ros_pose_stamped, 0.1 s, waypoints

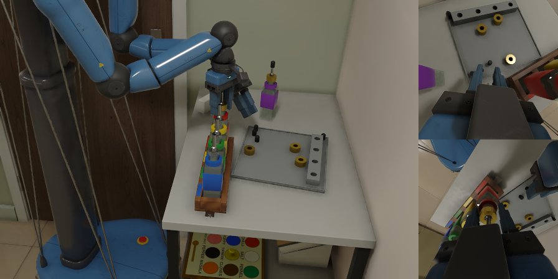R 431 59 164, 0 0 -100, 40 91 0, 45. L 490 183 97, 61 -27 -74, -41 -91 0, 26. Base. Camera 771 -1067 807, -26 80 -54, 94 33 2
right_pose: {position: {x: 0.4314, y: 0.0588, z: 0.1636}, orientation: {x: -0.206, y: -0.978, z: 0.000, w: 0.001}}
right_gripper: {position: 0.0448}
left_pose: {position: {x: 0.4897, y: 0.1829, z: 0.0969}, orientation: {x: 0.913, y: -0.197, z: 0.350, w: 0.074}}
left_gripper: {position: 0.0257}
base: {forward: 0.0000, left: 0.0000, turn_left: 0.000}

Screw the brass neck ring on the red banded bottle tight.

right_pose: {position: {x: 0.4310, y: 0.0589, z: 0.1631}, orientation: {x: -0.079, y: -0.997, z: 0.000, w: 0.001}}
left_pose: {position: {x: 0.4898, y: 0.1831, z: 0.0969}, orientation: {x: 0.914, y: -0.197, z: 0.347, w: 0.073}}
base: {forward: 0.0001, left: 0.0004, turn_left: 0.000}
